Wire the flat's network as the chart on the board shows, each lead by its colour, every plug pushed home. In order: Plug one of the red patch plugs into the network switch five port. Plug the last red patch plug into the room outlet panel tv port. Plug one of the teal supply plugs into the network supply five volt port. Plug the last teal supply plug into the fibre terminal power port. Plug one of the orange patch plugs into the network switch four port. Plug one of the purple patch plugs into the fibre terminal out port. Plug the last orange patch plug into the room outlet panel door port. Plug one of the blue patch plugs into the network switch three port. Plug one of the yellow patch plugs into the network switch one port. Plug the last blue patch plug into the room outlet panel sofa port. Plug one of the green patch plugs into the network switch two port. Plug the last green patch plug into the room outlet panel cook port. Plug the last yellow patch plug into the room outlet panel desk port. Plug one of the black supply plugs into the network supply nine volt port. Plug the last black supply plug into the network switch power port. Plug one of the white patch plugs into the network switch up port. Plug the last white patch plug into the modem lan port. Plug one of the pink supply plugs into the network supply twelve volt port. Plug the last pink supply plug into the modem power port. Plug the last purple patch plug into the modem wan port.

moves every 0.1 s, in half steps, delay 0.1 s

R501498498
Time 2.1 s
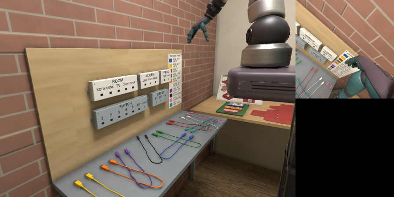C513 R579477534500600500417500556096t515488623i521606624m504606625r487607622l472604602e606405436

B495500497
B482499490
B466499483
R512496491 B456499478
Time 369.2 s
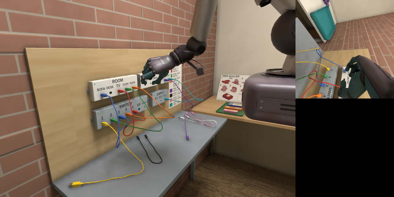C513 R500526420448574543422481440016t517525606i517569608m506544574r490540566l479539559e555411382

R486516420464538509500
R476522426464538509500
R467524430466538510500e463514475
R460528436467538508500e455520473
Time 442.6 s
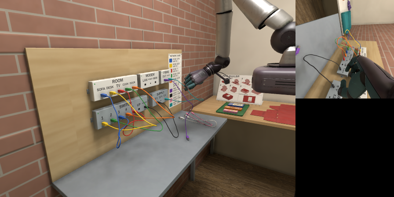C513 R558545489443567548435500424014t517527606i517568607m506543574r490540566l479539560e590425466

R631514579498504499500
R625522585500504500500e535548584
R620526591500504500500e536556586
R617530592500504500500
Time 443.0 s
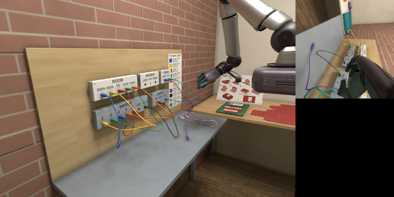C513 R578547501444567549434500425014t517527606i517568607m506543574r490540566l479539560e596431478

R612538594500506500500
R606548598
R590564599500506500500
R572580599
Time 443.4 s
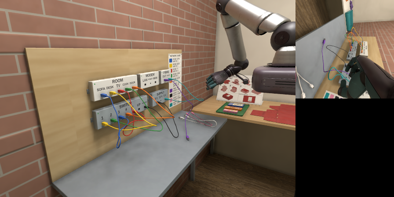C513 R595553517445567550432499427014t517526606i517568607m506543574r490540566l479539560e604442492

R547596596500504500500
R524608592503504499500
R502618583503506499500
R484624574
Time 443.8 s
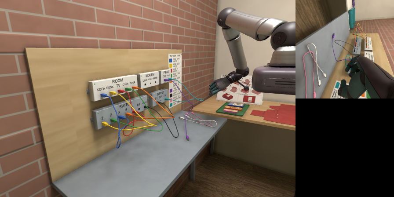C513 R602568532446567551431499428014t517526606i517568607m506543574r490540566l479539560e609459502

R471626570500506500500
R456624568500506500500
R436612563
R411596555
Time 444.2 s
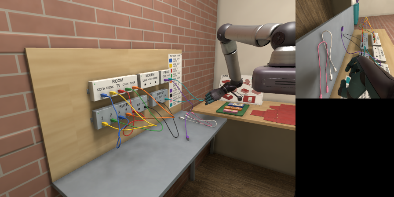C513 R598588544447567552429499430014t517526606i517567607m506543574r490540566l479539560e611477507

R388572544502504501500
R370550530
R366530520
R370520511
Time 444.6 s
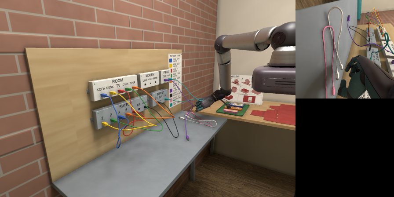C513 R581599551448567553428499431014t517526606i517567607m506543574r490540566l479539560e605487506

R385512504
R400508496
R418504491
R434500490
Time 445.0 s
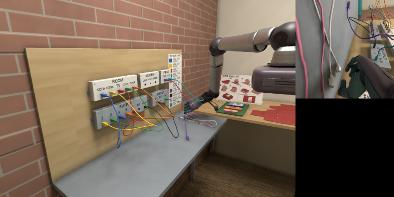C513 R563602552448567554428499431014t517526606i517567607m506543574r490540566l479539560e598489503

R457500493
hold
hold
hold
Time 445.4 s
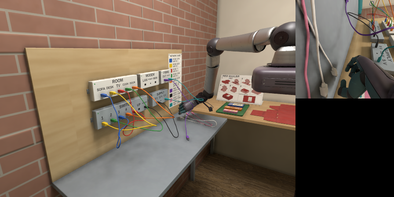C513 R556602551448567554427499431014t517526606i517567607m506543574r490540566l479539560e595489501

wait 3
R501498498
hold
R499498497
hold
hold
R502512492
R502528487501502498500
R501540485
